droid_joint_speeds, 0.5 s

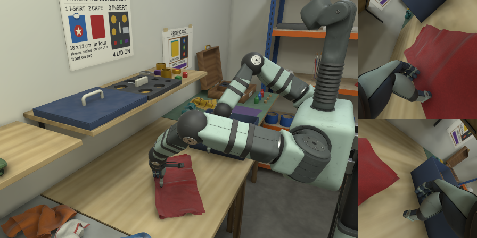R joints 126 -5 43 105 68 -8 60, 485 -119 85, 0 1 -100, 60 -80 -1, 50, tips 12 8 105, 18 70 105, 3 71 105, -11 71 102. L joints 110 23 31 83 2 -13 -68, 586 117 19, 1 -1 -100, -61 79 -1, 50, tips 13 -8 105, 17 -71 105, 3 -70 106, -11 -71 102. Torso joints 688. Base. Camera 56 915 693, 45 -81 -39, -88 -48 0

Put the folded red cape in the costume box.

[0.00, 0.00, 0.00, 0.00, 0.00, 0.00, 0.00, 0.38, 0.000, 0.000, 0.000, 0.000, 0.000, 0.000, 0.000, 0.000, 0.000, 0.000, 0.000, 0.000, -0.03, 0.00, 0.00, -0.02, -0.01, 0.00, -0.01, 0.38, 0.000, 0.000, 0.000, 0.000, 0.000, 0.000, 0.000, 0.000, 0.000, 0.000, 0.000, 0.000, 0.000, 0.000, 0.000, 0.000]
